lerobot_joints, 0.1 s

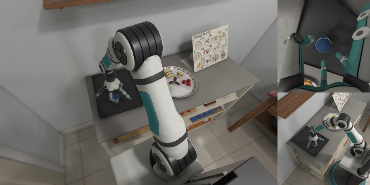R joints -8 31 107 0 42 38, 569 75 925, 0 0 -100, 87 -50 0, 80, tips 0 -48 147, 113 -37 129, 28 39 147, -28 39 147, -113 -37 129. Torso joints 700. Base. Camera 10 155 1639, 55 -26 -79, -43 -90 0
{"j1.pos": -8.2, "j2.pos": 30.6, "j3.pos": 107.3, "j4.pos": 0.1, "j5.pos": 42.0, "j6.pos": 38.0, "grip.pos": 51, "thumb_x.pos": 0.0, "thumb_y.pos": -47.8, "thumb_z.pos": 146.6, "index_x.pos": 112.6, "index_y.pos": -36.6, "index_z.pos": 129.4, "middle_x.pos": 28.4, "middle_y.pos": 39.0, "middle_z.pos": 146.6, "ring_x.pos": -28.4, "ring_y.pos": 39.2, "ring_z.pos": 146.5, "little_x.pos": -113.2, "little_y.pos": -37.0, "little_z.pos": 128.8, "t1.pos": 700.3, "forward.pos": 0.0, "left.pos": 0.0, "turn_left.pos": 0.0}

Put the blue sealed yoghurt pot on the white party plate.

{"j1.pos": -8.0, "j2.pos": 33.2, "j3.pos": 107.2, "j4.pos": 0.1, "j5.pos": 39.5, "j6.pos": 38.2, "grip.pos": 45, "thumb_x.pos": 0.0, "thumb_y.pos": -42.8, "thumb_z.pos": 146.6, "index_x.pos": 112.8, "index_y.pos": -36.6, "index_z.pos": 129.7, "middle_x.pos": 25.7, "middle_y.pos": 35.3, "middle_z.pos": 146.6, "ring_x.pos": -25.7, "ring_y.pos": 35.6, "ring_z.pos": 146.5, "little_x.pos": -113.3, "little_y.pos": -37.1, "little_z.pos": 128.7, "t1.pos": 700.3, "forward.pos": 0.0, "left.pos": -0.1, "turn_left.pos": 0.0}
